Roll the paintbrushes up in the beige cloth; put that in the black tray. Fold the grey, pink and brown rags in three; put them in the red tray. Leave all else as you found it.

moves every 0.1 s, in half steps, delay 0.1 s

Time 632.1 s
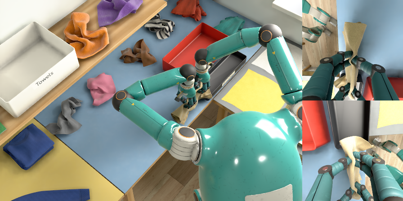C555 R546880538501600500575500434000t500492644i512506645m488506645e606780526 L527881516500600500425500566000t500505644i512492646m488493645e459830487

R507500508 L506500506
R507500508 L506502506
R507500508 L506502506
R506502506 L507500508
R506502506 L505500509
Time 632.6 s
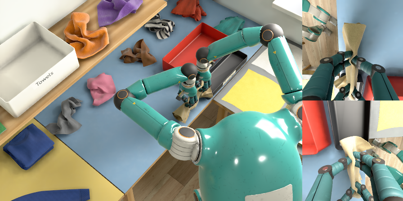C555 R547880540501600500575500434000t500492644i512506645m488506645e608781526 L529881518500600500425500566000t500505644i512492646m488493645e461831489

R506500506 L504500507
R507500508 L506500506
R507502508 L506500506
R507502508 L506500506
R506500506 L506500506
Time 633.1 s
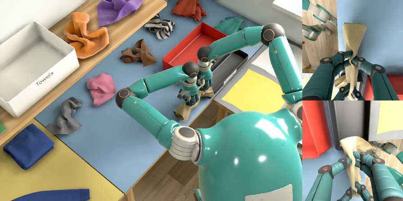C555 R549880541501600500575500434000t500492644i512506645m488506645e609781527 L530882519500600500425500566000t500505644i512492646m488493645e462831490

R505500504 L505500504
hold
hold
hold
hold
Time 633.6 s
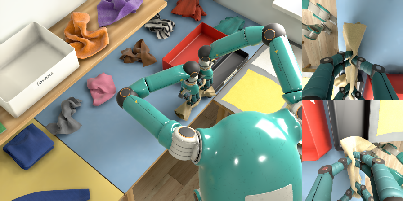C555 R549880542501600500575500434000t500492644i512506645m488506645e610781527 L531882520500600500425500566000t500505644i512492646m488493645e463831491

hold
hold
hold
hold
hold
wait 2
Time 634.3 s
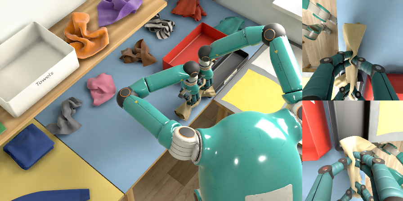C555 R549880542501600500575500434000t500492644i512506645m488506645e610781527 L531882520500600500425500566000t500505644i512492646m488493645e463831491

hold
hold
hold
hold
hold
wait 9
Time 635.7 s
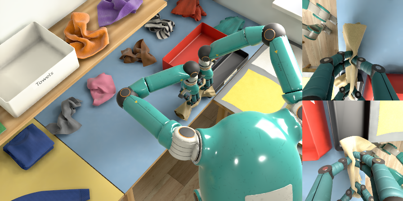C555 R549880542501600500575500434000t500492644i512506645m488506645e610781527 L531882520500600500425500566000t500505644i512492646m488493645e463831491

hold
R499496498 L497496499500502500500
R497492495501502502500 L494490497
R492486490501504502500 L490484494500504500500
R493482488500506500500 L487482493500506500500
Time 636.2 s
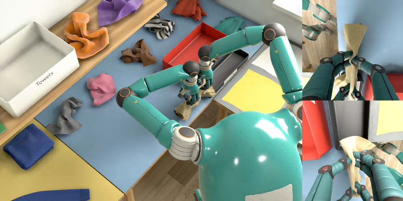C555 R549879541500600501575500434000t500492644i512506645m488506645e610780526 L530880520500600500425500567000t500505644i512492646m488493645e462830490

R492480486500508500500 L487480493500508500500
R493480488498510501500e504494498 L488480495500508500500
R495482491498512501500e508500502 L490482499500510500500
R500484496500512500500e510498501 L492484502500514500500
R504484498500514500500 L493484508500516500500
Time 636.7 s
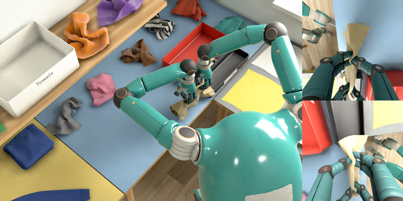C555 R547874538500600500568500427000t500492644i512506645m488506645e611778526 L527875519500600500431500573000t500505644i512492646m488493645e460827488

R504484498500516500500 L493482513500516500500
R504486500500518500500 L493484513500516500500
R504484500500518500500e512496500 L493484513501518502500
R504486500500518500500e515502506 L494486515501518502500
R507490501499516498500e512502505 L497488515500518500500
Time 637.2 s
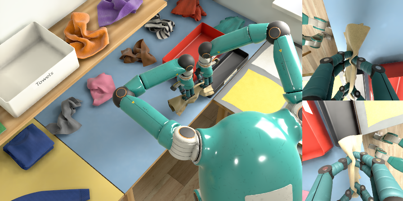C555 R548870538500600500556500417000t500492644i512506645m488506645e613776525 L525871522500600500444500583000t500505644i512492646m488493645e460825488

R506492503500516500500 L498492517500516500500
R505494504500518500500 L496496518500516500500
R505496504500518500500 L497496520500518500500
R505498504500516500500 L497498520500518500500
R505498504500516500500 L500498521501516502500
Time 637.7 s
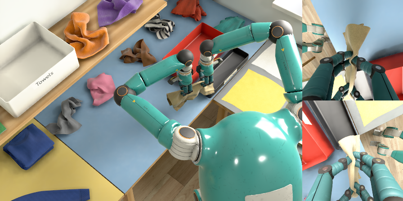C555 R550868539500600500542500409000t500492644i512506645m488506645e615775525 L524869527500600500458500591000t500505644i512492646m488493645e461825490

R505498504500518500500e507504505 L498498522501516502500
R506498506500518500500 L497498520500518500500
R506500506500516500500e508508507 L499500519500518500500
R503498505500514500500 L500500516500514500500
R504498503500510500500 L500498512500508500500
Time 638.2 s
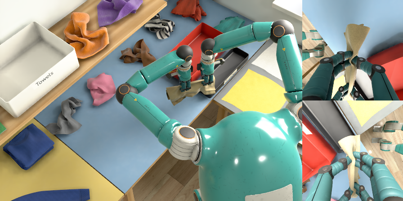C555 R551868540500600500528500404000t500492644i512506645m488506645e616776526 L524869532500600500473500596000t500505644i512492646m488493645e463825492

L499498507500504500500
hold
hold
hold
hold
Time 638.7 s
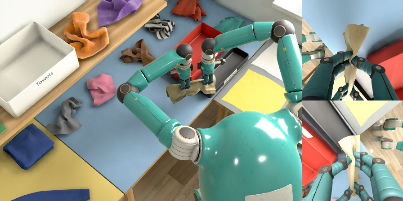C555 R552867540500600500525500403000t500492644i512506645m488506645e617776526 L524869534500600500476500597000t500505644i512492646m488493645e464825492

B500500502
B500500511
B500500524
B500500537
B500500549
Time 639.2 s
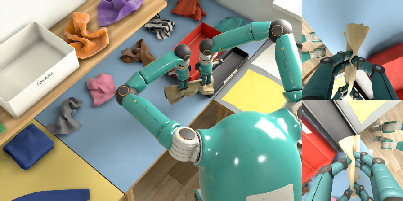C555 R546867539500600500529500404000t500492644i512506645m488506645e610776528 L519869531500600500471500596000t500505644i512492646m488493645e460825484

B500500559
B500500567
B500500572
B500500575
B500500575
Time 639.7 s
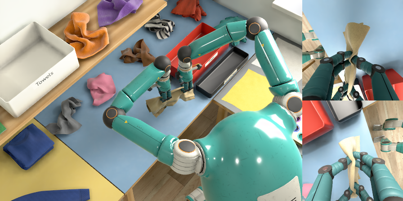C555 R520867527500600500551500414000t500492643i512506645m488506645e583776532 L495869513500600500449500586000t500505644i512492646m488493645e449825452

B500500572
B500500568
B500500561
B500500552
B500500541
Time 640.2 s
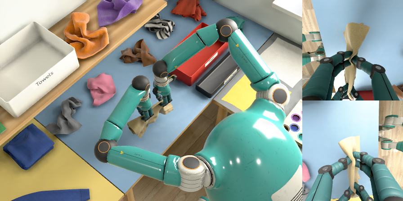C555 R496867508500600500571500430000t500492643i512506645m488506645e557776529 L476869488500600500429500570000t500505644i512492646m488493645e446825419

B500500529
B500500515
hold
hold
hold
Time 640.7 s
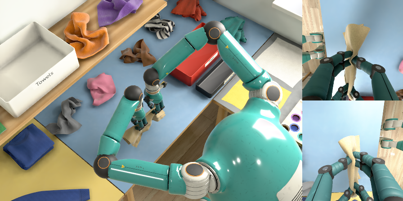C555 R490867502500600500576500435000t500492643i512506645m488506645e551776528 L471869480500600500424500565000t500505644i512492646m488493645e446825411

hold
hold
hold
hold
R496502505 L496502505
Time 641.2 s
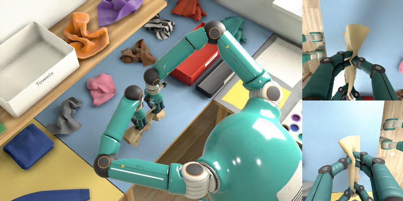C555 R490867502500600500576500435000t500492643i512506645m488506645e551776528 L471869480500600500424500565000t500505644i512492646m488493645e446825412

R490504510 L489504508
R483506514 L483506514
R480508518 L478508519
R479510520 L478510521
R478510521 L478510521
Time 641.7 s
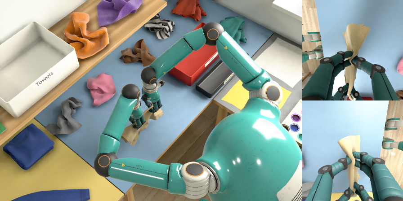C555 R486869505500600500576500435000t500492643i512506645m488506645e549779528 L467870484500600500424500565000t500505644i512492646m488493645e447826414

R477510520500502500500 L478508519
R477508520 L477508517
R478510519 L478512519
R482514517 L482514517500502500500
R487520514 L486520512
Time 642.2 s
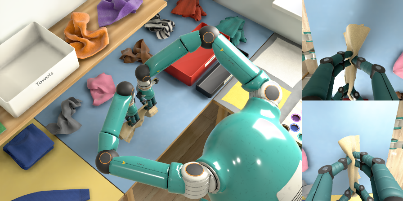C555 R480872510500600500576500435000t500492643i512506645m488506645e546785529 L461873489500600500424500565000t500505644i512492646m488493645e448827417

R491524509 L489524508
R492528507 L492528507
R496530505 L495530503
R497526504 L496526502
R498516501 L498516501
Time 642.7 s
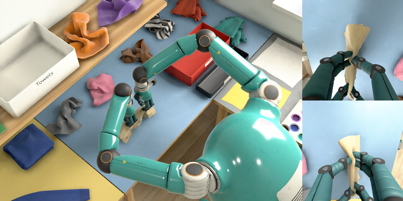C555 R478879513500600500576500435000t500492643i512506645m488506645e543789529 L459880491500600499425501566000t500505644i512492646m488493645e448830418

R500508500 L500508500
hold
hold
R500500500
hold
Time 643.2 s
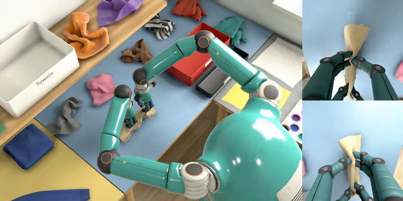C555 R478880513500600500576500435000t500492643i512506645m488506645e543790529 L459882491500600500425500566000t500505644i512492646m488493645e448831418

hold
R502502499 L501502497
R504506498 L503506496
R505510497 L504510495
R506512494 L504512495
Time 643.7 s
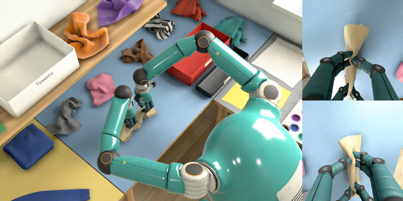C555 R478881512500600500576500435000t500492643i512506645m488506645e543790529 L460883490500600500425500566000t500505644i512492646m488493645e448832417

R508512493 L506512494501500502500
R508510493 L508510493
R511510494 L508508493
R510508492 L510508492
R510508492 L511508492
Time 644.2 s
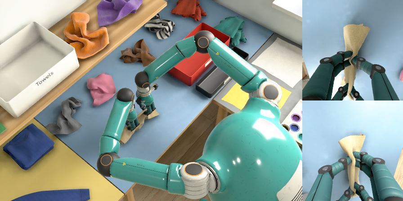C555 R481884510500600500576500435000t500492643i512506645m488506645e543790529 L461885489499600500425499566000t500505644i512492646m488493645e448833416

R511506492 L510508490
R513506491 L510508490
R510506490 L510506490
R510508490 L510506490
R511506492 L509506491
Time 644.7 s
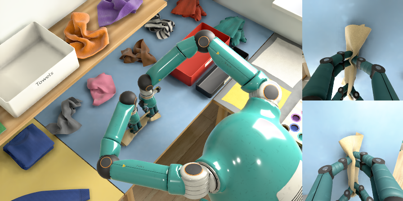C555 R483886508500600500576500435000t500492643i512506645m488506645e543789529 L464887486499600500425499566000t500505644i512492646m488493645e448834414

R511506492 L511508492
R511506492 L511508492
R511506492 L510506490
R511504492 L510504490
R511504492e499492494 L510506490
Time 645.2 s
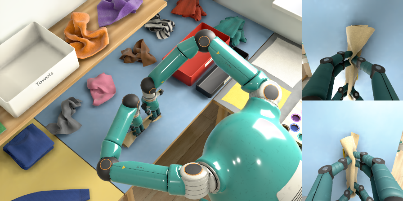C555 R486888505500600500576500435000t500492643i512507645m488506645e544788529 L467889484499600500425500566000t500505644i512492646m488493645e447835412

R513506491 L511506492
R512506489 L510506490
R512506489 L510506490
R510504490t500508497i500494498m500495498 L510506490
R511504492t500503499i500497499m500498499 L510504490
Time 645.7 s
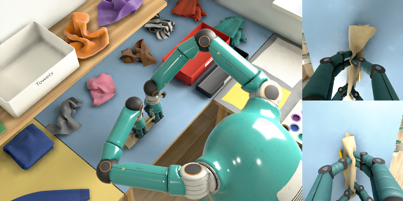C555 R489889503500600500576500435000t500492643i512507645m488506645e544787528 L470891481499600500425499566000t500505644i512492646m488493645e447836410

R510504492t500501500i500499500m500499500 L510504492
R507502496i500498500 L506504494
R504502498
Rt500502499 L502500499
Rt500503499
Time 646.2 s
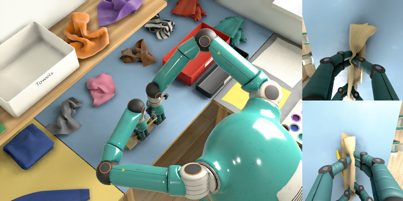C555 R491890501500600500576500435000t500491644i512507646m488506645e544786528 L472891480499600500425500566000t500505644i512492646m488493645e447836410

L500500500
Ri500497499
hold
hold
hold
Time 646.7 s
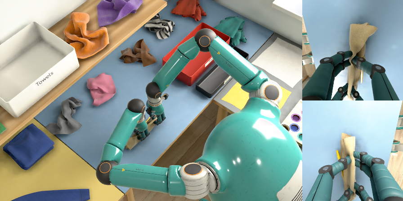C555 R491890501500600500576500435000t500491644i512507646m488506645e544786528 L472891480499600500425500566000t500505644i512492646m488493645e447836410

hold
hold
hold
hold
hold
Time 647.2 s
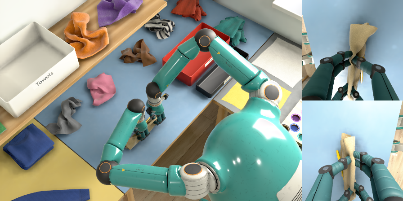C555 R491890501500600500576500435000t500491644i512507646m488506646e544786528 L472891480499600500425500566000t500505644i512492646m488493645e447836410

hold
hold
hold
hold
hold
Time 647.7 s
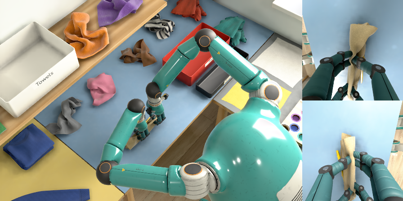C555 R491890501500600500576500435000t500491644i512507646m488506646e544786528 L472891480499600500425500566000t500505644i512492646m488493645e447836410

R502500499500502500500
R504500495500504500500
R507502492500506500500
R509502491500508500500
R509502491499508498500
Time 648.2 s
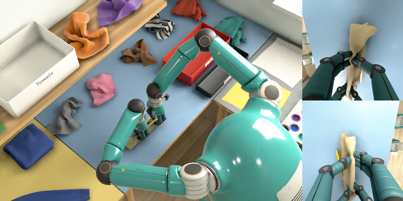C555 R492890500500600500573500432000t500491644i512507646m488506646e544785527 L472891480499600500425500566000t500505644i512492646m488493645e447836410

R509504491499508498500
R510504490500508500500
R510502490500508500500
R508502493500506500500
R504502495502504499500
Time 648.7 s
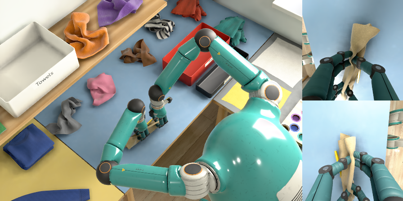C555 R494891497500600500568500427000t500491644i512507646m488506646e544784525 L472891480499600500425500566000t500505644i512492646m488493645e447836410

R504500498
R502500499
hold
hold
hold
Rt500501500i500499500m500500501
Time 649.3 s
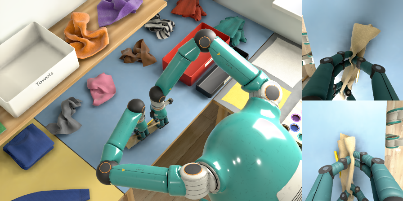C555 R495891497500600500567500426000t500491644i512507646m488506646e543784525 L472891480499600500425500566000t500505644i512492646m488492645e447836410

Rt500487505i500515504m500515505
Rt500466508i500532507m500540507
Rt500446504i500558502m500550504
Rt500454499i500546499m500550496
Rt500467494i500530496m500532494
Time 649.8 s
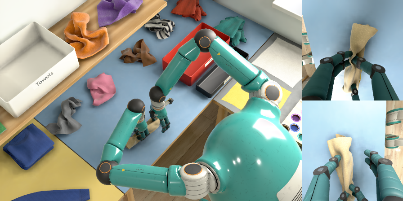C555 R495891497500600500567500426095t500443651i512556652m488555652e543784525 L472891480499600500425500566000t500505644i512492646m488493645e447836410

Rt500482494i500518494m500519494
Rt500491497i500511496m500509497
Rt500495498
Rt500497499
hold
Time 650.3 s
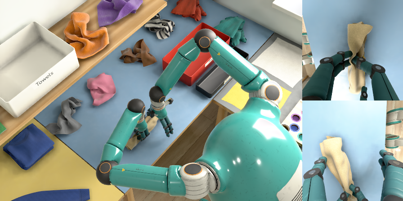C555 R495891497500600500567500426126t500426646i512573647m488574647e543784525 L472891480499600500425500566000t500505644i512492646m488493645e447836410

Rt500505500i500495500m500495500
R498496501t500512500i500488500m500488500
R498492501t500512500i500489500m500488500
R497488504498498501500t500510499i500489499m500489499
R497484504498496501500t500507500i500489500m500489500
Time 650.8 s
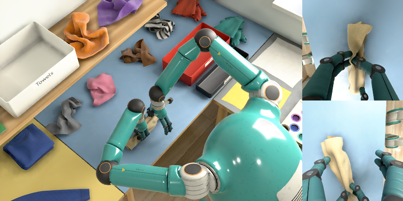C555 R495890497500600500568500426105t500438646i512560647m488560647e544783525 L472891480499600500425500566000t500505644i512492646m488493645e447836410

R497484504500496500500t500505500i500489500m500488500
R495484503500496500500t500505500i500488500m500488500
R495484503500496500500t500506499i500489497m500488496
R496486505500496500500t500508499i500488492m500488491
R492490507t500509500i500487486m500487485
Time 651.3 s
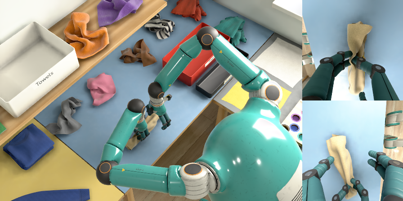C555 R494885498500600500571500429076t500448645i512542644m488541643e546782526 L472891480499600500425500566000t500505644i512492646m488493645e447836410

R489494508500498500500t500509498i500488487m500488488
R487498509500496500500t500509494i500489492m500489493
R487502509500496500500t500509491i500490497m500490498
R487502509500496500500t500512487i500490499m500488499
R487500509500496500500t500511489i500494499m500494499
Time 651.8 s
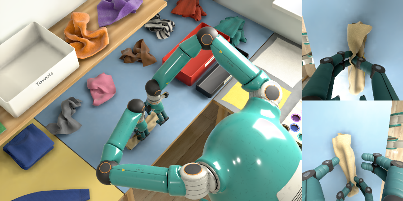C555 R490885501500600500573500431043t500464636i512524631m488523631e545784527 L472891480499600500425500566000t500505644i512492646m488493645e447836410

R486500512500496500500t500509494i500494500m500495500
R486502512500496500500t500506498i500495500m500497500
R487502509t500505500
R487502509500496500500t500507500
R485500510t500507500
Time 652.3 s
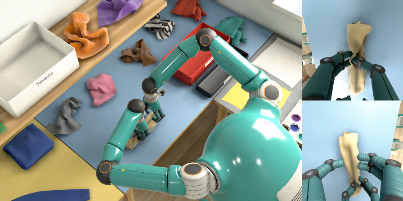C555 R487885504500600500575500434025t500475630i512517631m488518631e544787528 L472891480499600500425500566000t500505644i512492646m488493645e447836410

R485500510500496500500
R487502509500496500500t500500499
R487502509500496500500t500501499i500498499m500497499
R487502509t500502500i500500499m500499500
R490506508500498500500t500502499i500498499m500499499
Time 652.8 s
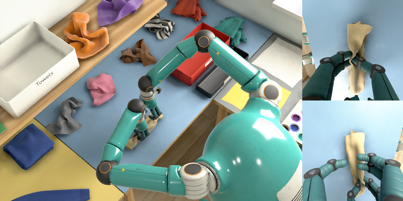C555 R483885507500600500577499436019t500480629i512516630m488516630e543789529 L472891480499600500425500566000t500505644i512492646m488493645e447836410

R494510506t500502500i500501500m500501500
R496514502i500501501
R496516502m500501501
R498516501
R498516501
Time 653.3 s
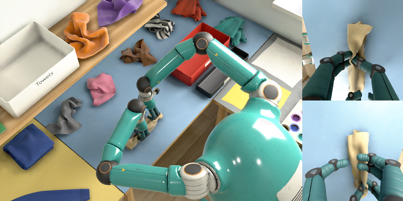C555 R482889507501600500577499437018t500482629i512517631m488517631e542792529 L472891480499600500425500566000t500505644i512492646m488493645e447836410

R498516501
R498514501
R500510500
hold
hold
